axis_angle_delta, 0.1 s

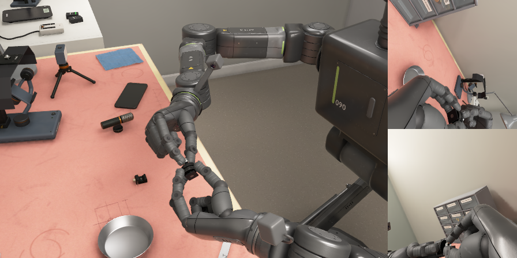R 591 99 222, 9 96 -28, 92 4 40, 0, tips 14 37 124, 16 55 125, 7 45 62, -10 43 56, -22 42 50. L 594 130 214, -8 -97 23, -84 19 51, 14, tips 14 -30 124, 23 -58 125, 6 -60 125, -10 -43 56, -22 -42 51. Camera 771 526 616, -34 -74 -58, -91 42 0

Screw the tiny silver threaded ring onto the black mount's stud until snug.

right position: 0.2 0.1 0.1; rotation: 0.07 0.95 -0.30 20.2; thumb: 0.3 1.1 -0.3; index: 0.1 -0.8 -0.3; middle: 0.0 0.0 0.0; ring: 0.0 -0.1 0.0; little: 0.1 0.0 0.0
left position: 0.0 -0.1 0.0; rotation: 0.92 -0.04 0.38 0.1; gripper: 0.0; thumb: 0.3 -2.5 -0.9; index: -0.2 1.2 -0.5; middle: 0.0 1.1 -0.6; ring: -0.1 0.1 0.0; little: 0.0 0.0 0.0
